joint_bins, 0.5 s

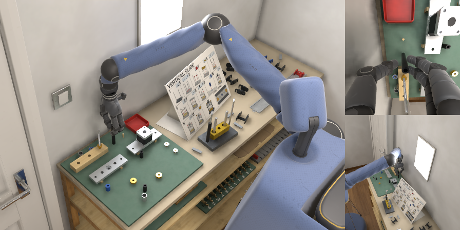R joints 112 6 -123 80 -64 28 -13, 863 52 960, -3 1 -100, -100 7 3, 19, tips 0 -22 176, 15 20 178, -15 20 178. Torso joints 665. Base. Camera -219 916 2334, 47 -56 -68, -73 -69 6

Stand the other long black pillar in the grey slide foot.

127 128 128 128 128 127 128 19 128 131 128 128 124 128 128 124 128 128 128 128 128
